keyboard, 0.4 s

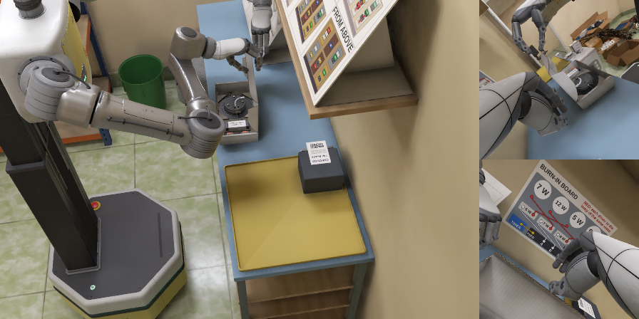R -35 1147 1332, 46 89 3, 88 -46 13, 24, tips 15 31 134, 25 71 136, 7 71 135, -11 71 131. L -8 1253 1538, 0 98 -21, 5 21 98, 5, tips 17 -40 134, 25 -61 135, 6 -62 135, -11 -62 131. Base. Camera 2170, -5 77 64, 100 6 0

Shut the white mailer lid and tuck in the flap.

R> d22 f19 w6 e3 j21 x2 thumb 0 1 -1 index 0 -1 0 L> x1
